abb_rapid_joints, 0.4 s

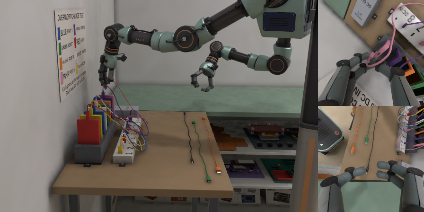R joints 0 6 104 43 -92 -43, 447 -123 998, 14 60 -79, 61 57 55, 22, tips 0 -20 130, 12 20 130, -12 19 130. L joints 51 6 46 12 -78 -30, 737 267 1071, 34 -12 -93, -84 42 -36, 0, tips 0 6 144, 12 -11 147, -12 1 144. Torso joints 908. Base. Camera -189 1496 1398, 45 -85 -27, -88 -47 1
T_ROB_R: MoveAbsJ [-0.3,5.6,103.9,42.6,-91.9,-42.8], vmax, fine, tool0;
T_ROB_R: g_MoveTo 22.3;
T_ROB_R: Set_thumb [0.0,-20.2,129.5];
T_ROB_R: Set_index [11.5,19.6,130.5];
T_ROB_R: Set_middle [-11.5,18.7,130.3];
T_ROB_L: MoveAbsJ [51.4,5.8,45.6,12.0,-77.6,-30.4], vmax, fine, tool0;
T_ROB_L: g_MoveTo 0.0;
T_ROB_L: Set_thumb [0.0,5.9,144.2];
T_ROB_L: Set_index [11.5,-10.8,147.5];
T_ROB_L: Set_middle [-11.5,1.5,144.0];
Set_torso [908.5];
Set_base [0.0,0.0,0.0];

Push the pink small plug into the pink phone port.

T_ROB_R: MoveAbsJ [-0.3,5.7,103.8,42.7,-91.8,-42.8], vmax, fine, tool0;
T_ROB_R: Set_thumb [0.0,-20.7,129.5];
T_ROB_R: Set_index [11.5,19.3,130.4];
T_ROB_R: Set_middle [-11.5,18.3,130.2];
T_ROB_L: MoveAbsJ [51.8,5.8,44.9,11.7,-77.7,-30.6], vmax, fine, tool0;
T_ROB_L: Set_thumb [0.0,-5.3,138.4];
T_ROB_L: Set_index [11.5,4.1,140.4];
T_ROB_L: Set_middle [-11.5,6.7,141.2];
Set_base [-0.2,0.0,0.0];
